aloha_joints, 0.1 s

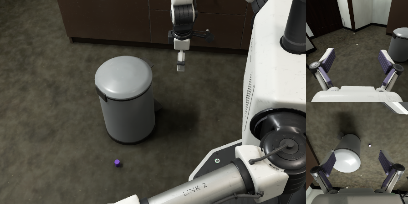R joints 127 33 139 50 29 -78, 337 -350 601, 1 -6 -100, -4 100 -6, 96. L joints 89 29 101 111 -91 -19, 534 273 581, 75 -65 -7, -66 -74 -15, 96. Torso joints 436. Camera 231 692 1660, 13 -61 -78, -99 -15 -5
[1.554, 0.502, 1.761, 1.930, -1.580, -0.339, 1.00, 2.212, 0.581, 2.427, 0.880, 0.506, -1.357, 1.00, 0.436]

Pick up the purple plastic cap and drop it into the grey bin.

[1.554, 0.502, 1.761, 1.928, -1.581, -0.340, 1.00, 2.071, 0.372, 2.306, 0.716, 0.436, -1.119, 1.00, 0.435]
